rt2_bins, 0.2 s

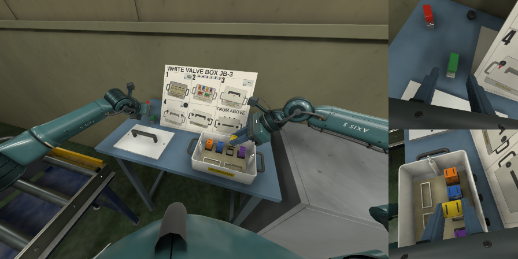R 433 -199 94, 27 59 -76, 91 -42 0, 27. L 663 153 82, 67 -19 -72, -28 -96 -1, 45. Base. Head -7 41. Camera 113 -10 442, 75 -9 -66, -12 -99 0

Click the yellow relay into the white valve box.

0 130 128 113 126 128 128 216 128 128 128 128 128 128 151 128 128 128 128 128
